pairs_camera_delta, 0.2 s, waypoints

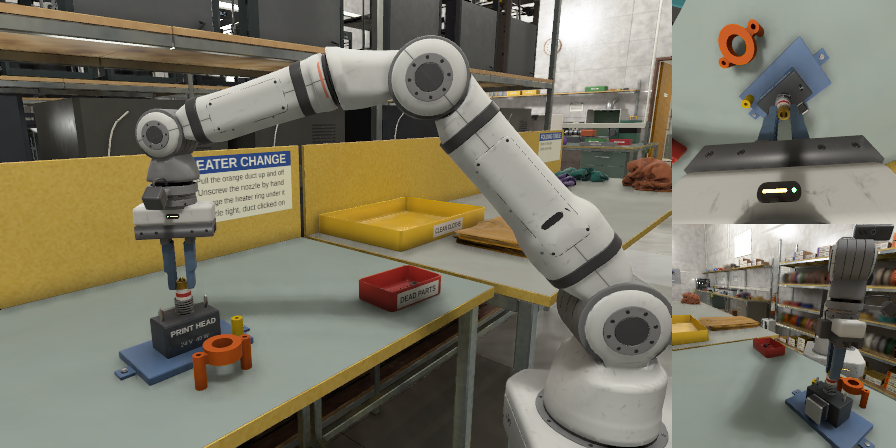R -240 88 707, 1 98 22, -99 5 -14, 16. Base. Camera 358, -1 -98 -22

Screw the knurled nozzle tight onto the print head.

position x=+0 y=+0 z=+0 rotation rx=+0.4 ry=+27.8 rz=+6.3 grip=-16 | base forward=+0 left=+0 turn_left=+0.0
